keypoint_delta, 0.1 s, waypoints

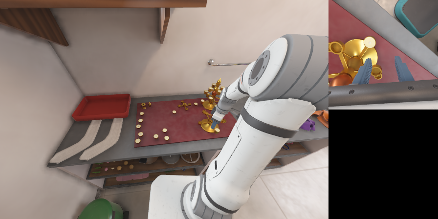R 313 543 419, 0 100 0, -66 0 -75, 46. Base. Camera 691, 0 70 71, 100 0 0

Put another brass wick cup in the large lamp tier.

R423498502500500499498500501 B501500500
